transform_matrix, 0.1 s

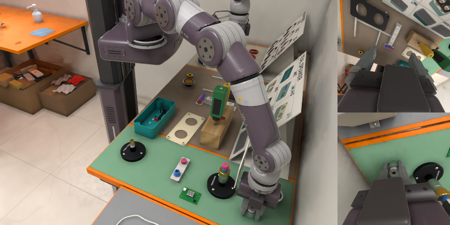R 437 -534 822, 0 0 -100, -97 26 0, 27. L 351 -17 1051, 0 0 -100, 0 -100 0, 94. Base. Camera 287 -953 1462, -15 77 -61, 98 20 0
right matrix: -0.256 -0.967 0.002 0.437 -0.967 0.256 -0.003 -0.534 0.002 -0.003 -1.000 0.822; gripper: 0.027
left matrix: 1.000 0.000 -0.002 0.351 0.000 -1.000 0.002 -0.017 -0.002 -0.002 -1.000 1.051; gripper: 0.094
base: 0.000 0.000 0.000

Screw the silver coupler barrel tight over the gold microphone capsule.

right matrix: -0.257 -0.966 0.008 0.437 -0.966 0.257 0.000 -0.534 -0.002 -0.008 -1.000 0.822; gripper: 0.000
left matrix: 1.000 0.000 -0.001 0.350 0.000 -1.000 0.002 -0.017 -0.001 -0.002 -1.000 1.051
